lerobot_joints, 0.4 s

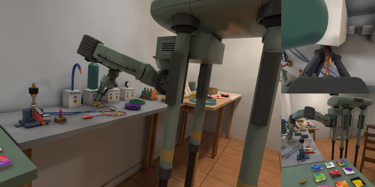R joints -43 109 94 114 93 99 111, 705 -9 53, 19 42 -88, 3 -90 -43, 13. Torso joints 617. Base. Camera -146 640 259, 61 -78 -14, -77 -63 9
{"j1.pos": -43.0, "j2.pos": 109.1, "j3.pos": 93.9, "j4.pos": 114.3, "j5.pos": 93.5, "j6.pos": 98.6, "j7.pos": 111.0, "grip.pos": 11, "t1.pos": 617.2, "forward.pos": 0.0, "left.pos": 0.0, "turn_left.pos": 0.0}

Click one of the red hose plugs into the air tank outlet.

{"j1.pos": -42.8, "j2.pos": 109.1, "j3.pos": 94.0, "j4.pos": 114.0, "j5.pos": 93.5, "j6.pos": 98.5, "j7.pos": 111.2, "grip.pos": 25, "t1.pos": 617.1, "forward.pos": -0.3, "left.pos": 0.0, "turn_left.pos": 0.0}
